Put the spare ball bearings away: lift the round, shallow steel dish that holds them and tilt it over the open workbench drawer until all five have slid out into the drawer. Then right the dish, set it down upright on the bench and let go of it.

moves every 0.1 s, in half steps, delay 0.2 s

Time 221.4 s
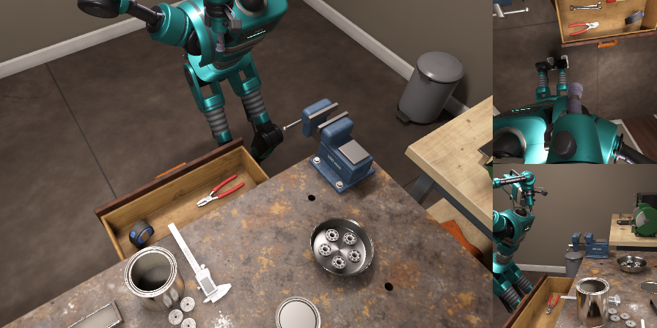C553 R480650456499599487423491437040e412618467

hold
R500500498
R498496490500502496500
R492492478500508488500
R486488462498512480500e472526502
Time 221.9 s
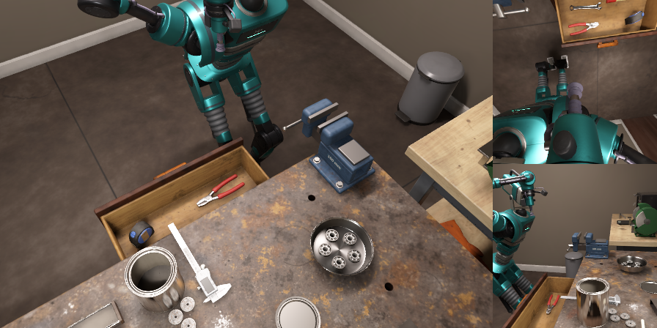C553 R480650456499599487423491437040e412619466

R481486446498516474500e464536504
R473486434498520470500e460550498
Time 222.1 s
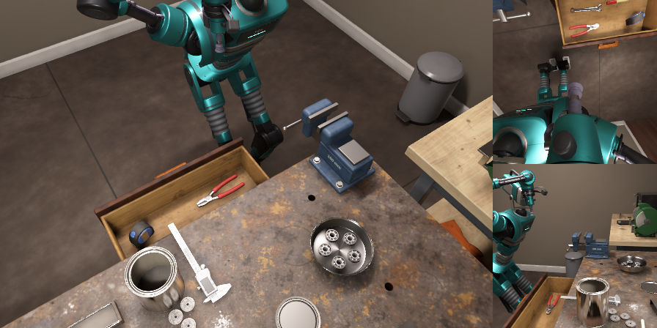C553 R479649453504599487420496440040e408621466

R463488418498522464500e456564491
R455496405500524460500e456576487
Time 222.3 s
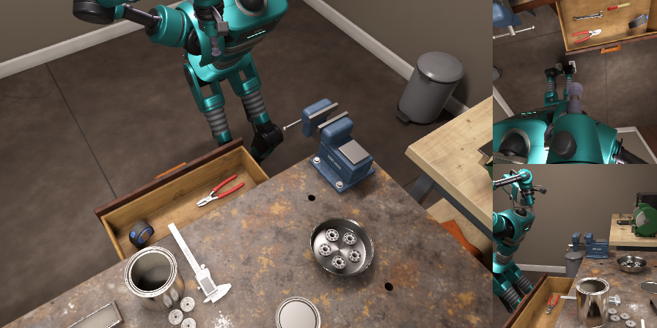C553 R477647446514598486416504445040e404627466

R451508393502526458500e462586482
R451526383504526458500e470598474
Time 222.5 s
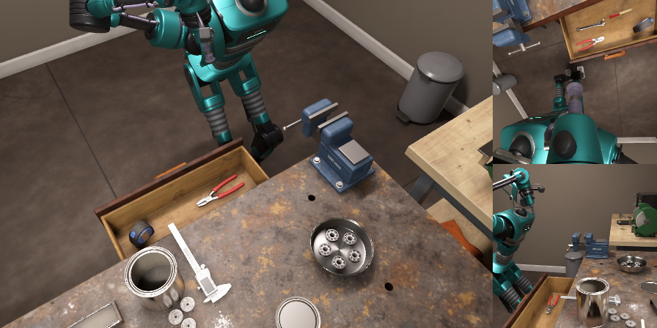C553 R472646437527595484413517453040e399635465

R455546379506526460500e484604464
R469566376508522464500e501608454
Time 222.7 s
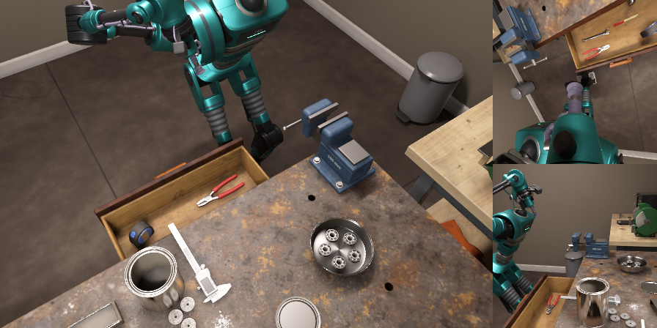C553 R467647425541590483413532462040e396646462

R493586376510518470500e521604444
R523604382512512478500
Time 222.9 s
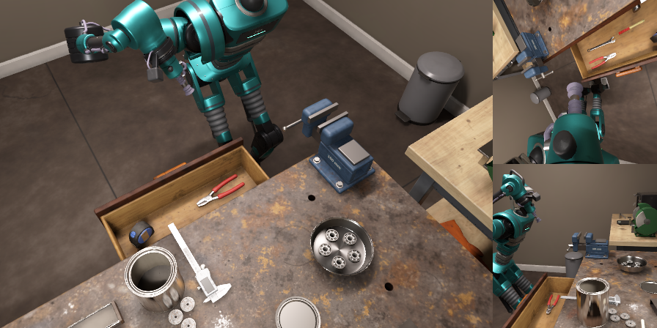C553 R462653411552583481416546471040e396658457

R555612393512508484500e561586429
R591610403508502492500e573558435
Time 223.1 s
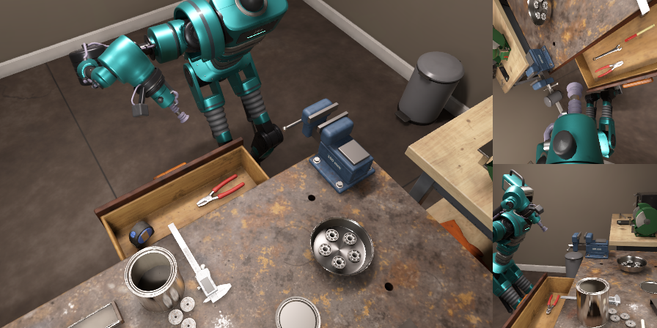C553 R462664398560578482420556478040e401671449

R613606419504496502500e591544431
R633596438500490510500e605530431
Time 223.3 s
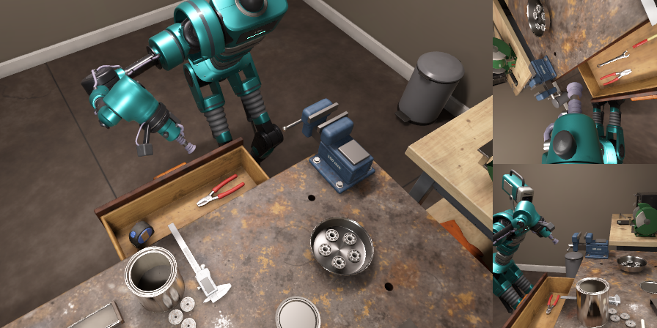C553 R470676386564576484423561483040e409677441

R643578454494488518500e611510439
R642560466486486524500e615492447
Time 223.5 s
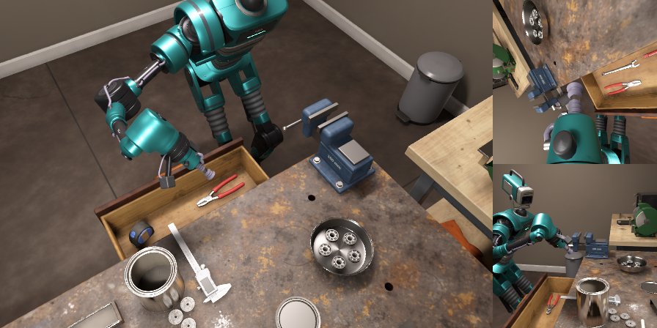C553 R483687378563577488422560481040e420681434

R634542476480484526500e610478459
R622526481476484528500e608468469
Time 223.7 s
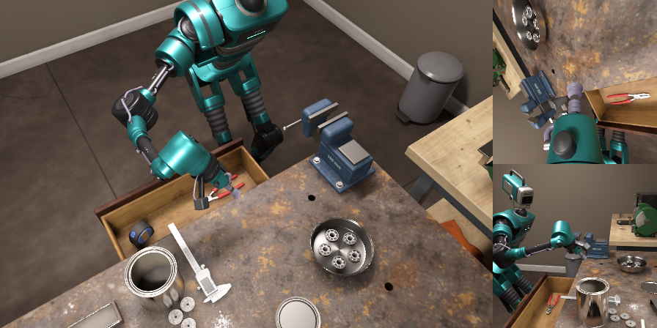C553 R499695373557581489419553475040e433680428

R606510483472486530500e602458479
R588496485470488528500e588456489
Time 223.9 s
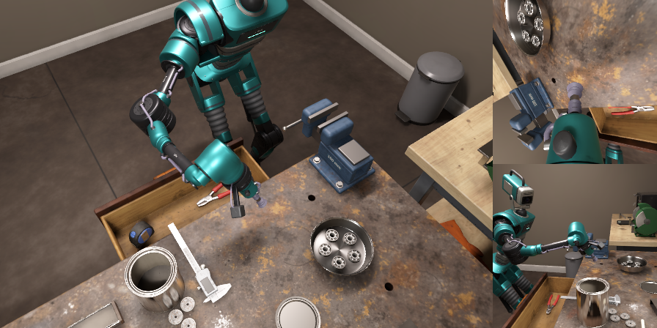C553 R513700371549586486416543466040e445677424

R570486487470490526500e574458497
R554482487472492522500e560458501
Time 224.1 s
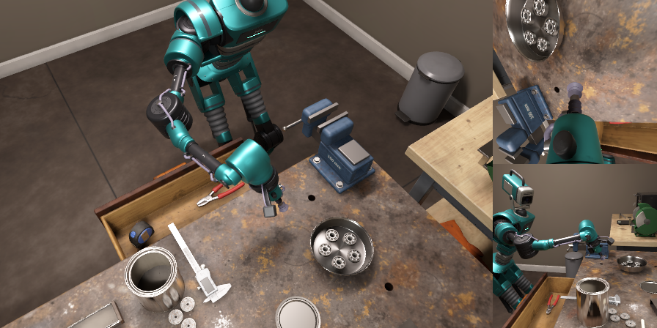C553 R524700369541589479414529458040e455672423

R542480488476492518500
R530480490480494514500
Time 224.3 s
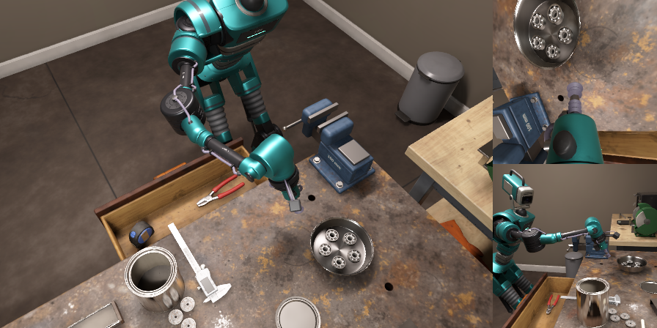C553 R531698368533590471414516452040e462667423

R518486492486498510500
R508492496
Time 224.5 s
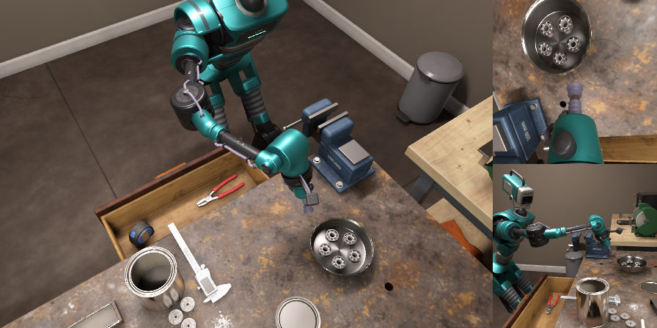C553 R535696366529589464415506448040e467665423

hold
hold
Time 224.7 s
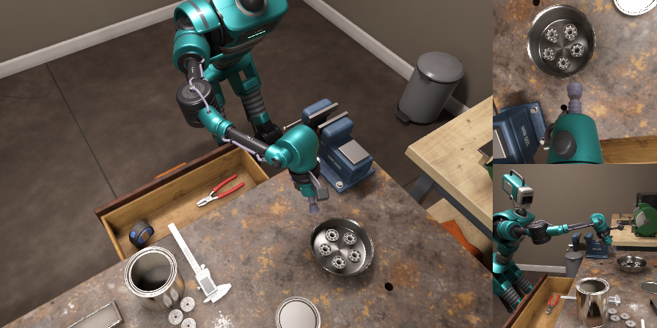C553 R537695366526588460415501448040e468664424

hold
R504508494
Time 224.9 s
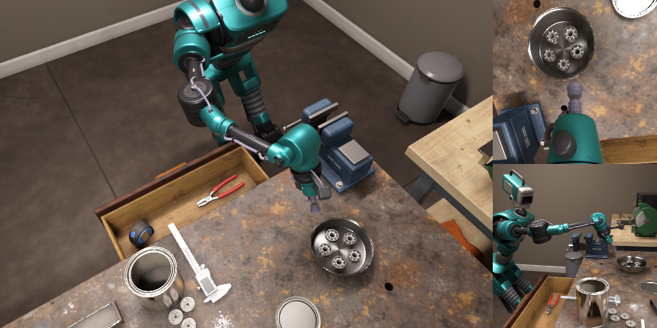C553 R537695366526588460415501448040e468664424

R508518484
R512534478
R514546474
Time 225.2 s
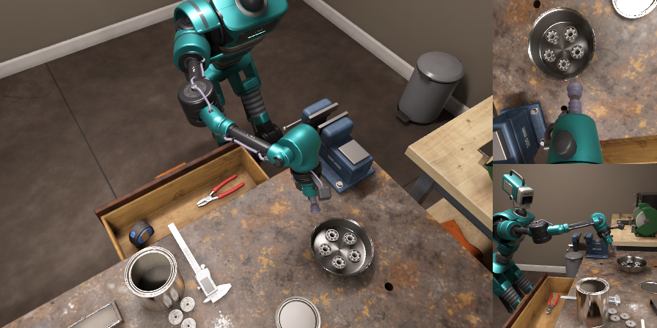C553 R538696365526588460415502448040e471665424

R514554474
R512556478
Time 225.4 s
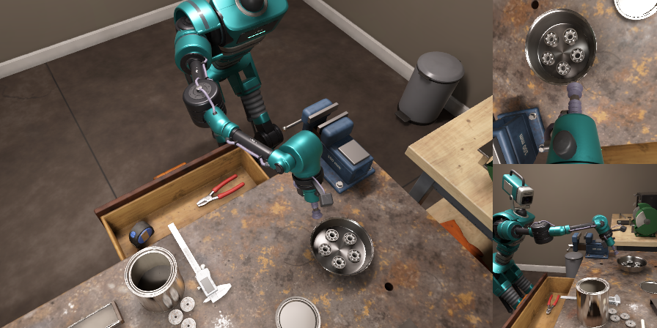C553 R539700362526588460415502448040e475667424

R510548482498500500500
R508536486
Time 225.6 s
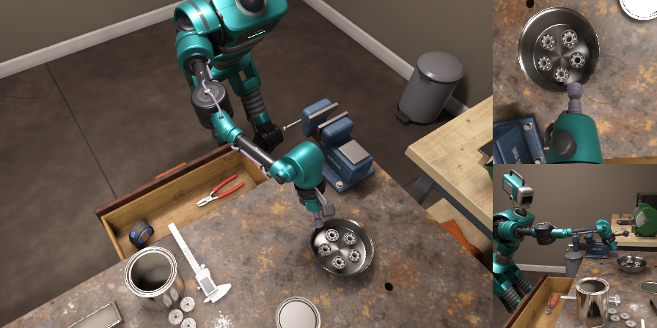C553 R541706359526588461415502448040e479670426

R506530492
R502520496
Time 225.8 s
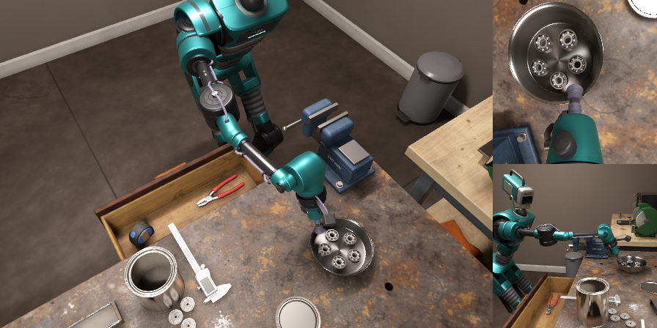C553 R542710357526588460415501448040e482671427

R494508502502500502500
R484502508506500504500
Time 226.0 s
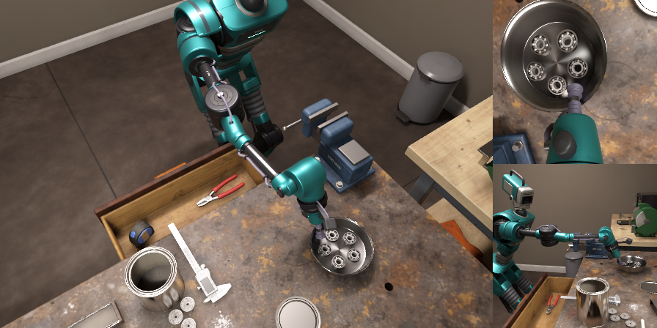C553 R542714357526588460415501448040e484672427

R470502518512500508500
R456502525516500510500
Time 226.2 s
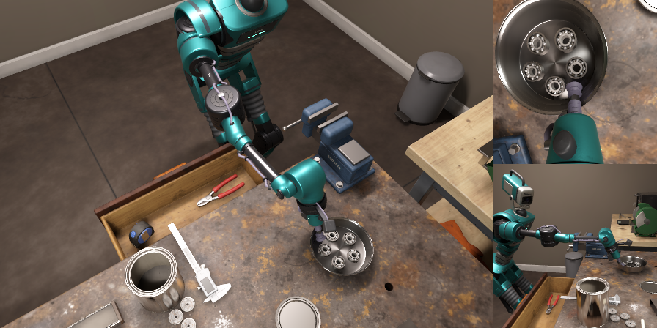C553 R541714357525589461415501448040e483672427

R450502527520500512500
R448502529522500514500
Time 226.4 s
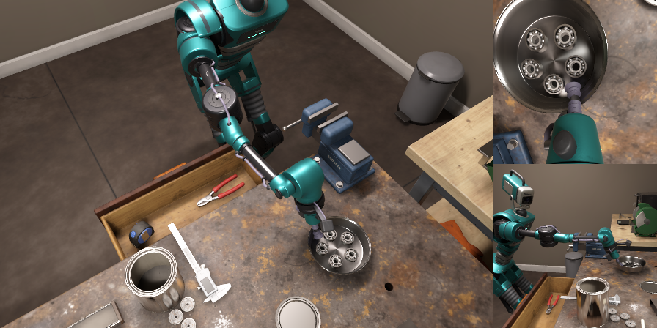C553 R538714359522591466415501448040e478672425

R448502529522500514500
R448502529520500512500
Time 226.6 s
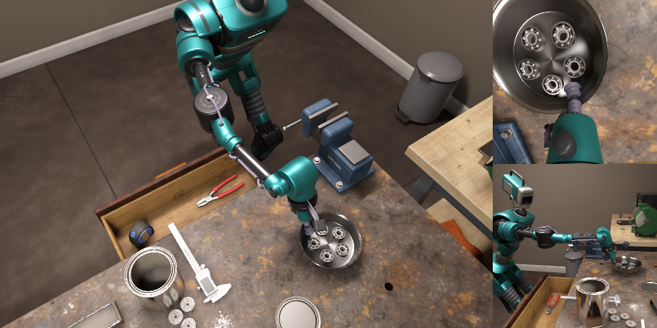C553 R532714362517595473415501448040e474672424

R448502531520500512500
R448502531522500514500
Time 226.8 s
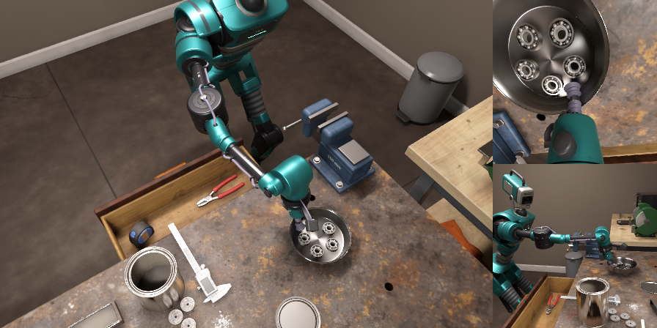C553 R526715366512597480415500448040e469672424

R452502527520500512500
R458502524516500510500
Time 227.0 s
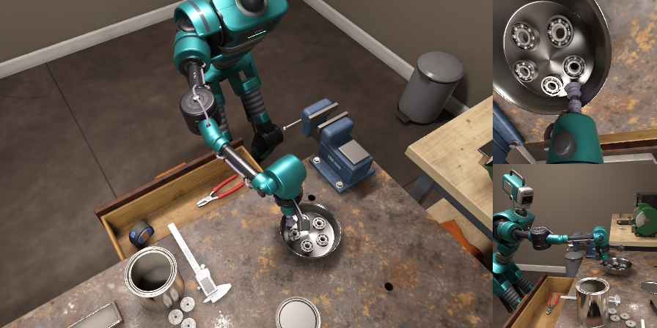C553 R521715369508599488415500448040e466672423

R468502518512500508500
R484502508508500504500
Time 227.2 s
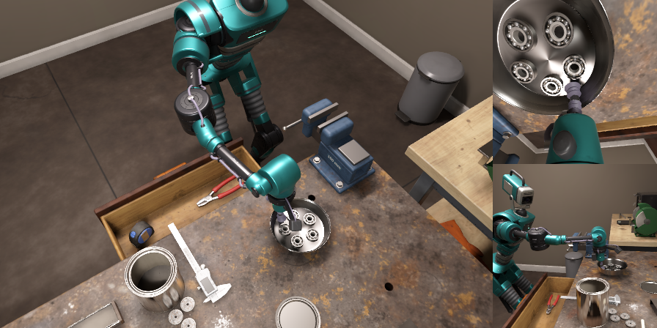C553 R516715372503600495414500448040e463672423

R502502480504500502500
R519500456
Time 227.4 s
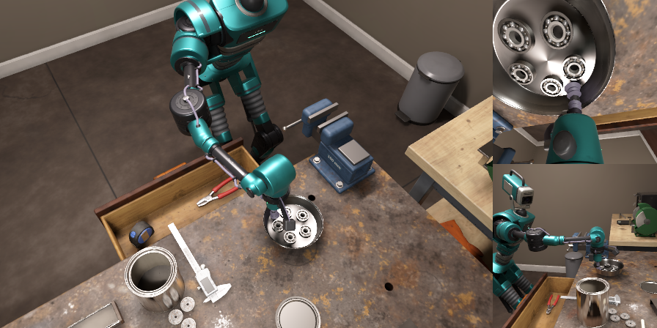C553 R513715374501600498415500448040e462672423

R520500470
R510500504
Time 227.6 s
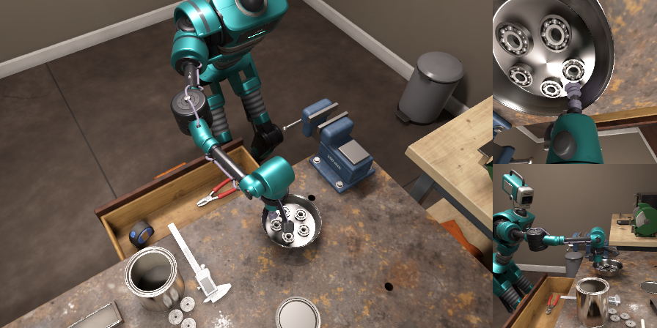C553 R513715371500600500414500448040e470671424

R510500526
R520500538500500500500
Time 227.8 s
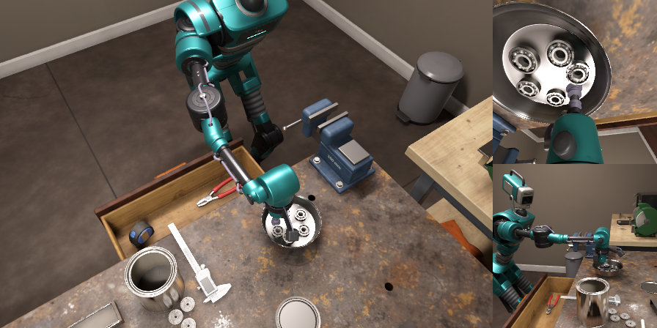C553 R515715369500600500414500448040e471671424

R522500520
R514500482500500500460
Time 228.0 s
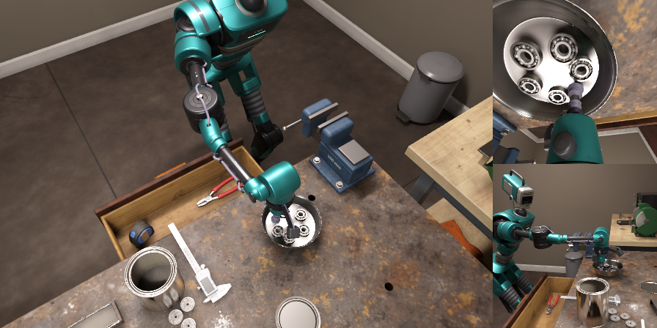C553 R517715372500600500415500448040e468671423

R506506472
R502514486
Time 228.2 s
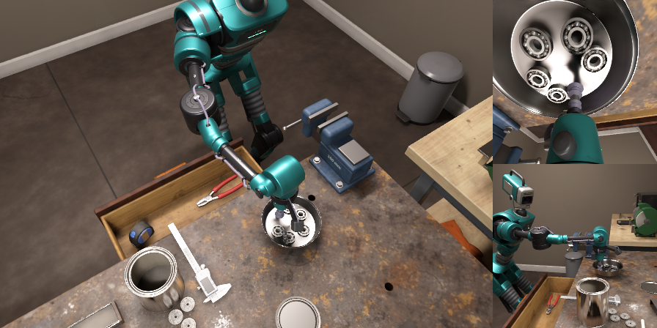C553 R519715373500600500415500448040e472671424

R500514496
hold
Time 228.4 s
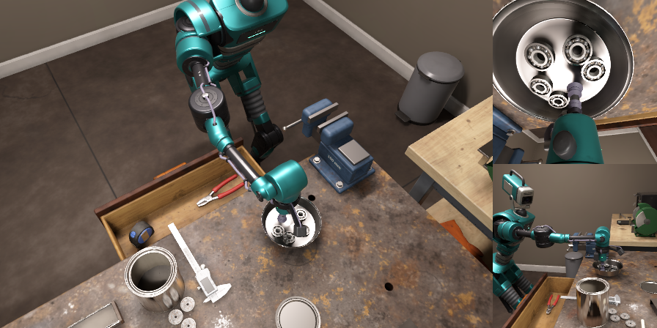C553 R519716370500600500415500448000e475671425

hold
R498498500
